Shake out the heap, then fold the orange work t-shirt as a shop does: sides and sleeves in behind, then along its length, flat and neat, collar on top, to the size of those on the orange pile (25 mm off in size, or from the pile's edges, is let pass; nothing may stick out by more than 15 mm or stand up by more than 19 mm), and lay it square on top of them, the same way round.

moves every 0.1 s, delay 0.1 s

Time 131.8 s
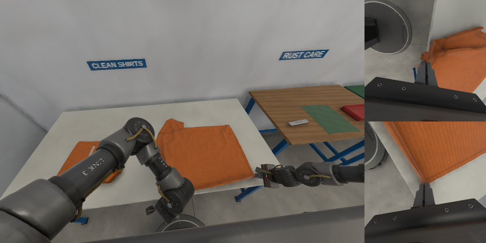C548 R610697319490594533508468594002e648579279 L490686284502597526497474597003e459593312 E494548

R501510499 L500525490e487532486
R500511498 L501525490e489528486
R500509498 L501523491e489525486
R500507499 L501520492e486524486
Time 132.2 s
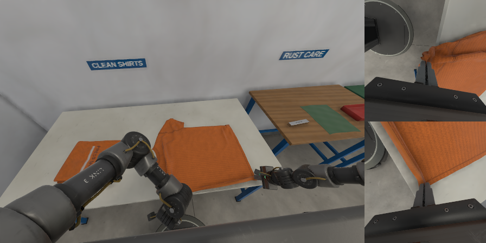C548 R611701318490594533508467594002e647581280 L490696280502596526497474596003e455605307 E494548

R500505498 L501515494e486521488
R499504499 L500510496500500500500e490515491
L500505498
L500502499
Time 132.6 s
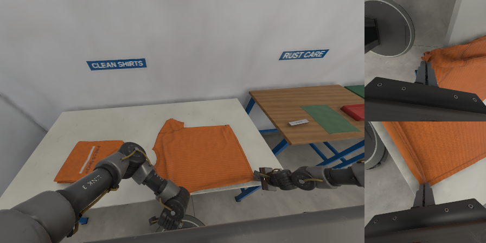C548 R611703318490594533508468594002e646583281 L490702278502597526497474597003e451611303 E494548

hold
hold
hold
hold
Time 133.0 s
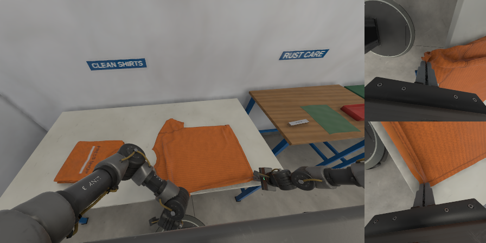C548 R611703318490594533508467594002e646583280 L490702278502597526497474597003e451611303 E494548

L500500500500500500510
L500500500500500500505
L500500500500500500512
hold
L499500500500500500523
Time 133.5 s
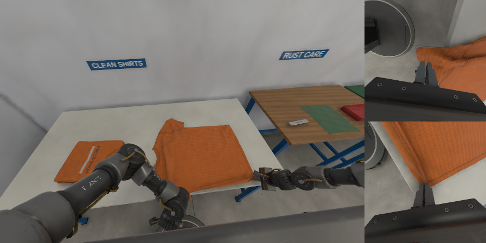C548 R611703318490594533508467594002e646583280 L490702278502597526497474597009e451611303 E494548

L499499500
hold
hold
L500500500500500500511
